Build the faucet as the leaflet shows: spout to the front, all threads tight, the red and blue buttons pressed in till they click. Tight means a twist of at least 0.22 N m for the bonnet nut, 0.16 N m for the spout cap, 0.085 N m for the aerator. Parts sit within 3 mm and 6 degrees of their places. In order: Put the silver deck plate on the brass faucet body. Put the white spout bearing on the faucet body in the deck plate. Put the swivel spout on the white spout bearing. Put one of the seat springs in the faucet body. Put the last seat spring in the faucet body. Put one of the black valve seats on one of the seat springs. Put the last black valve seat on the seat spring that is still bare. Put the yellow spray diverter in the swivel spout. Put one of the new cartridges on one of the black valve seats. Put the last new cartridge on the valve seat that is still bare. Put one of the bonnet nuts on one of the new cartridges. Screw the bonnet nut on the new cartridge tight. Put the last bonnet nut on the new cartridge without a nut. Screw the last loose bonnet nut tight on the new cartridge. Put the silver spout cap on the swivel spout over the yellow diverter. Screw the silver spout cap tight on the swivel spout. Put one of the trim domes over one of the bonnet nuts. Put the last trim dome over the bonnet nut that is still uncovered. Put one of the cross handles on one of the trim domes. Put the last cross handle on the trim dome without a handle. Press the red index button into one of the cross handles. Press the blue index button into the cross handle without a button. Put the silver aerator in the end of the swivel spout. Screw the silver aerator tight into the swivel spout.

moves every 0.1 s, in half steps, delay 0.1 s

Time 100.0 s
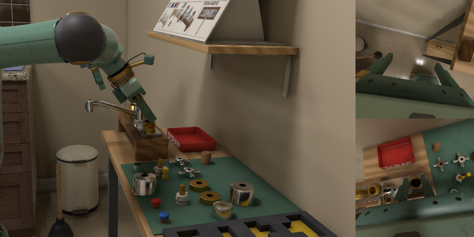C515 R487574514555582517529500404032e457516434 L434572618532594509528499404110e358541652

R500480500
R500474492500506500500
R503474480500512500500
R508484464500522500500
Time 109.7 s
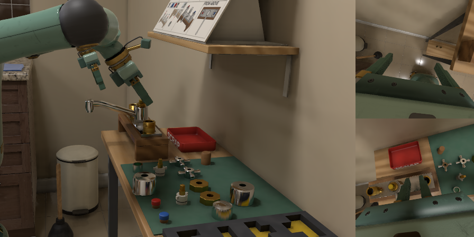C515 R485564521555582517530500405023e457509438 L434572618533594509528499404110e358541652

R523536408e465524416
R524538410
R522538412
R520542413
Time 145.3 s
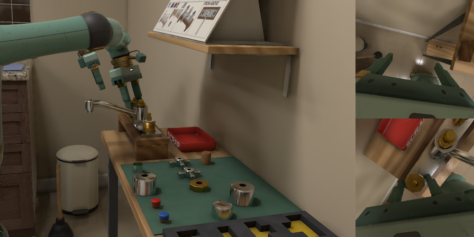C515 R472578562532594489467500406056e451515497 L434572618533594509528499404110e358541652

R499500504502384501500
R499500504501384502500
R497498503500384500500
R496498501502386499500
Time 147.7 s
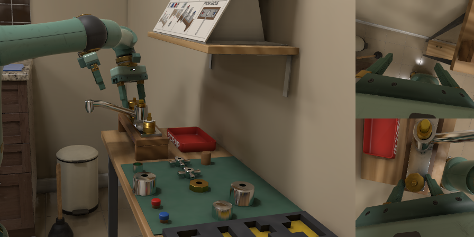C515 R472578562521594473423499436056e446517506 L434572618532594509528499404110e358541652

R502498501502424499500
R501498502502396499500e536496439
R501498502502386499500
R501500504500384500500
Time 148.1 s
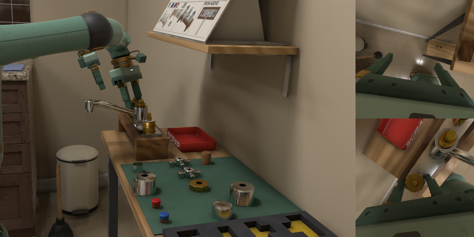C515 R472578562532594489467500405056e451516497 L434572618533594509528499404110e358541652

R499498504500384500500
R497498503502384499500
R497498503502384499500
R496500501502386499500
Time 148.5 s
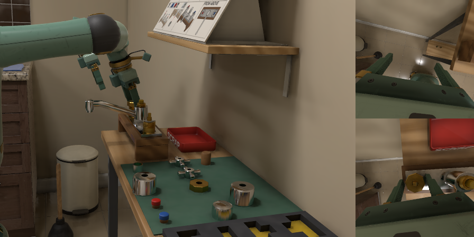C515 R472578563529594518554500416056e458516482 L434572618533594509528499404110e358541652

R496500501501396502500
R498498501501412502460
R498498501502442499460
R498500501502474499460
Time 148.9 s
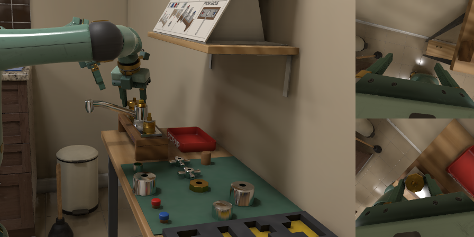C515 R471578563507594533598500479042e460520474 L434572618533594509528499404110e358541652

R500500500500512500490
R500500500500546500490
R502500499500580500490
R501500498498606501500
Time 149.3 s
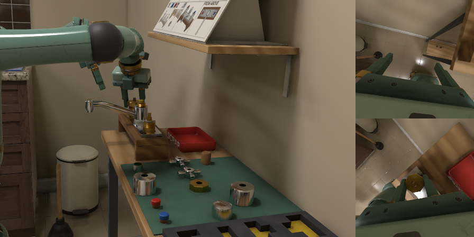C515 R471578563509594533597500474042e460520474 L434572618533594509528499404110e358541652

R501502498498616501500
R501502496501618502500
R499502496501618502500
R499502496499618502500
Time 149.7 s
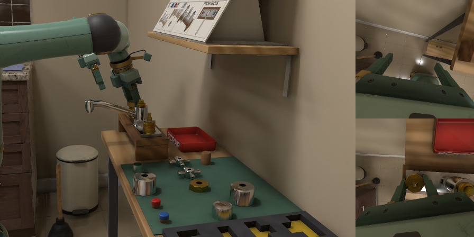C515 R472578563531594516545500410042e457515483 L434572618532594509528499404110e358541652

R497502497499618502500
R497502497500616500500
R495502497500606500500
R496502499500590500500
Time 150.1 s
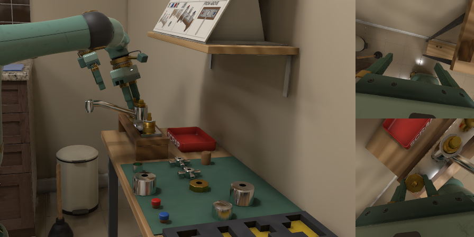C515 R472578562532594489468500405042e451515498 L434572618532594509528499404110e358541652

R496502499500560500500
R496502501500532500500
hold
R497502503501504502500
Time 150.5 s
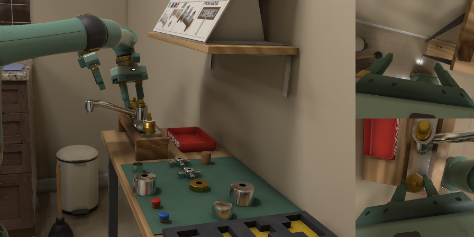C515 R472578561521594473421500439042e446517506 L434572617532594509528499404110e358541652

hold
hold
R497500503498496501514
R497498503498490501500
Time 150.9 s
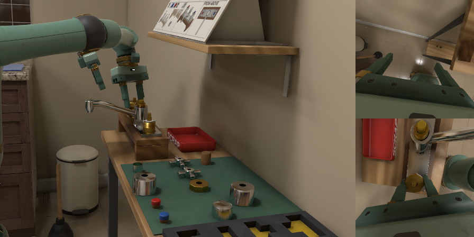C515 R472578561521594473420500440042e446517506 L434572617533594509528499404110e358541652

R497498503500474500500
R497498503500452500500
R499498504500422500500
R499498504500396500500e533490442
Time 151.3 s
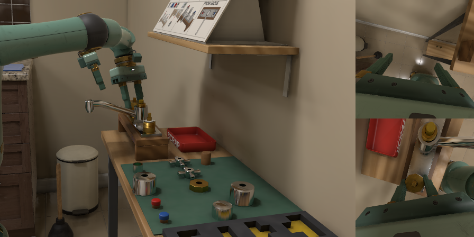C515 R472578561526594477434500425047e447516503 L434572618532594509528499404110e358541652

R501498502501386502500
R501498502501384502500
R499498504500384500500
R497498505500384500500
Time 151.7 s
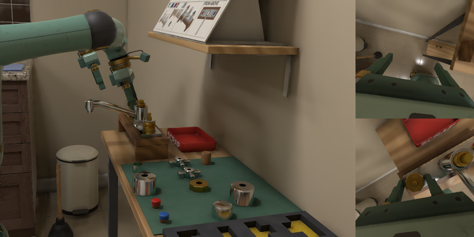C515 R472578562534594503512499401056e455514489 L434572618533594509528499404110e358541652

R497500503501384502500
R496500501501386502500
R496498501502396501500
R496500501502412501460
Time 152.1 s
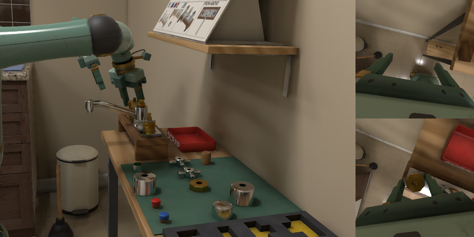C515 R472578563521594526578499438056e459517476 L434572618533594509528499404110e358541652

R498500501500440500460
R498498501500472500460
R498498501500512500490
R500498500500548500490
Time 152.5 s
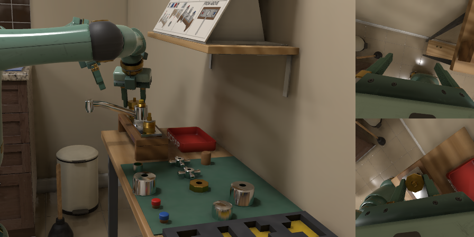C515 R471578563503594534600500491045e460519474 L434572618532594509528499404110e358541652

R500500500500580500490
R501500498500606500500
R501500498500616500500
R499500496500618500500
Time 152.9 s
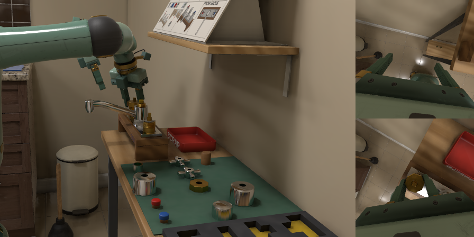C515 R472578563521594527580500439045e459516477 L434572618532594509528499404110e358541652

R499500496500620500500
R497500497500620500500
R497500497500618500500
R495500497500616500500
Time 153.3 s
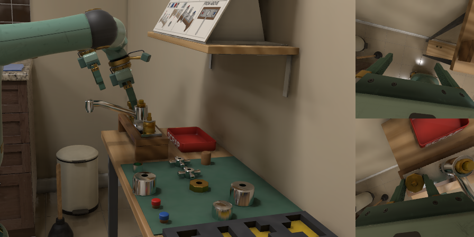C515 R472578562534594504513500401045e454514491 L434572618532594509528499404110e358541652

R495500497500608500500
R493500498500592500514
R494500500499558498511
R498498501499524498500
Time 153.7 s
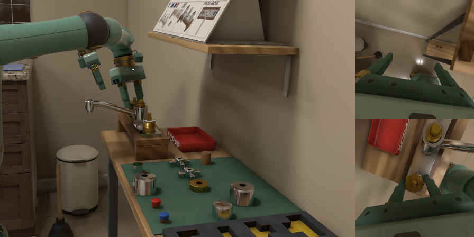C515 R472578561524594476430500429059e447516504 L434572618532594509528499404110e358541652

R500498500500488500500e505504494
R500498500500458500500
R502500499500424500500
R502498501500396500500
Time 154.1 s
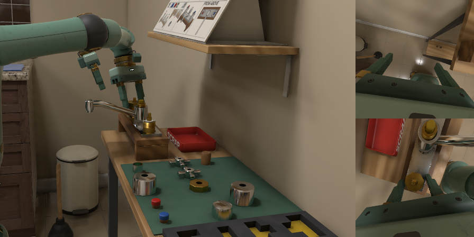C515 R472578562526594477434500425056e447516504 L434572618532594509528499404110e358541652

R501498504500386500500
R501498504500384500500
R499498504501384502500
R497498503501384502500
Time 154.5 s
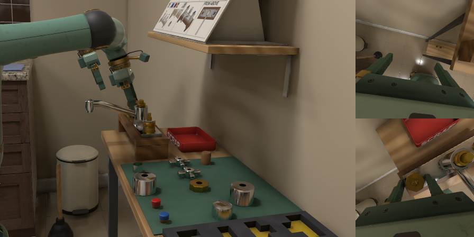C515 R472578563534594503512499401056e455514490 L434572618533594509528499404110e358541652

R497500503502384501500
R496500501502386501500
R496500501500396500500
R498500501500412500460
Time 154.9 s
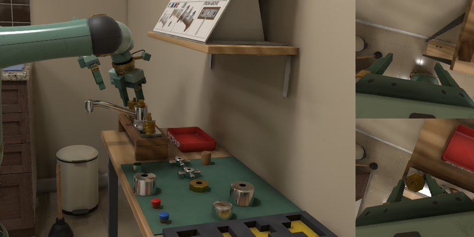C515 R471578563518594529585500447056e459517476 L434572618533594509528499404110e358541652

R498498501501442502460
R496498501501472502460
R498498501500512500490
R500498500500548500490
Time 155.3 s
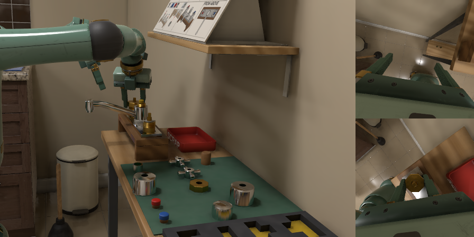C515 R471578563504594533599500490044e460519474 L434572618532594509528499404110e358541652

R500498500500580500490
R501498498500606500500
R501498498500616500500
R499498496500618500500
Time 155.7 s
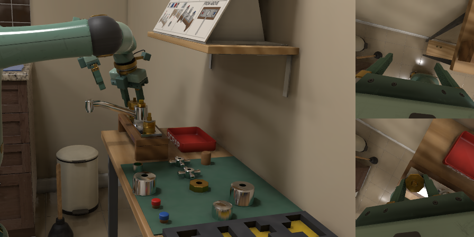C515 R472578563521594526579499439044e459516477 L434572618532594509528499404110e358541652

R499498496502618499500e478496567
R497500497500620500500
R497500497500620500500
R495500497499616498500
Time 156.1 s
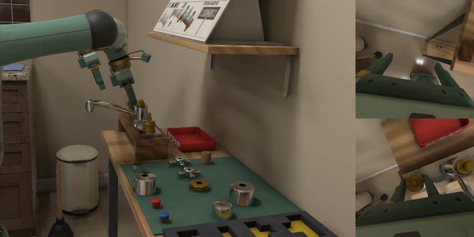C515 R472578562534594504514499401044e454514491 L434572618532594509528499404110e358541652

R495500497499606498500
R496500499499592498500
R496498499500562500500
R496498501500532500500
